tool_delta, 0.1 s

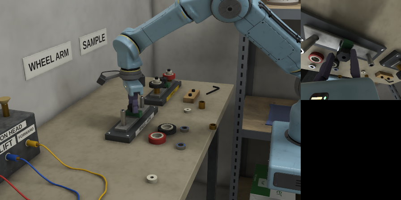R -71 420 1059, -1 100 0, -27 0 96, 42. Camera 1337, -1 36 93, 100 3 0

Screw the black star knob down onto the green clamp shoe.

R509502500500500449500
